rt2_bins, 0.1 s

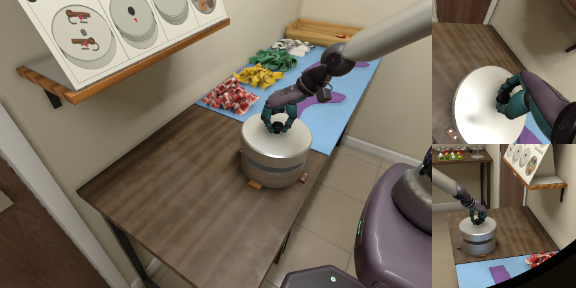R 425 -127 996, -1 0 -100, 93 36 -1, 18, tips 15 26 124, 24 59 126, 6 60 124, -10 43 56, -22 42 51. Base. Camera 226 444 1465, 44 -60 -67, -82 -57 -3

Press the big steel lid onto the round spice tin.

0 128 128 126 128 129 128 247 128 128 128 128 128 128 128 128 128 128 128 128 128 128 128 128 128 128
